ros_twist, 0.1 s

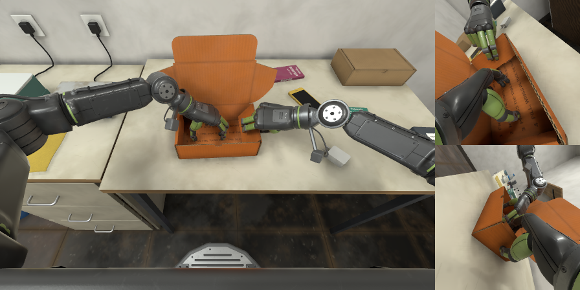R 478 -109 49, 43 34 -84, -5 94 35, 26, tips 15 26 124, 23 68 125, 6 66 124, -10 43 56, -22 42 51. L 476 28 16, 0 -1 -100, -13 99 -1, 72, tips 16 -2 124, 24 -91 125, 6 -86 124, -10 -41 64, -21 -39 58. Base. Head 0 55. Camera 91 -1 517, 57 0 -82, 0 -100 0

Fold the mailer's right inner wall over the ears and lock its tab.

right_twist: {linear: {x: -0.008, y: -0.001, z: -0.039}, angular: {x: 0.00, y: 0.00, z: 0.00}}
right_gripper: {position: 0.007}
right_thumb: {thumb_x: 0.000, thumb_y: 0.000, thumb_z: 0.000}
right_index: {index_x: 0.000, index_y: 0.000, index_z: 0.000}
right_middle: {middle_x: 0.000, middle_y: 0.000, middle_z: 0.000}
right_ring: {ring_x: 0.000, ring_y: 0.000, ring_z: 0.000}
right_little: {little_x: 0.000, little_y: 0.000, little_z: 0.000}
left_twist: {linear: {x: 0.000, y: 0.000, z: 0.000}, angular: {x: 0.00, y: 0.00, z: 0.00}}
left_gripper: {position: 0.068}
left_thumb: {thumb_x: 0.000, thumb_y: 0.000, thumb_z: 0.000}
left_index: {index_x: 0.000, index_y: 0.000, index_z: 0.000}
left_middle: {middle_x: 0.000, middle_y: 0.000, middle_z: 0.000}
left_ring: {ring_x: 0.000, ring_y: 0.000, ring_z: 0.000}
left_little: {little_x: 0.000, little_y: 0.000, little_z: 0.000}
cmd_vel: {linear: {x: 0.000, y: 0.000}, angular: {z: 0.00}}
head: {pan: 0.00, tilt: 0.00}
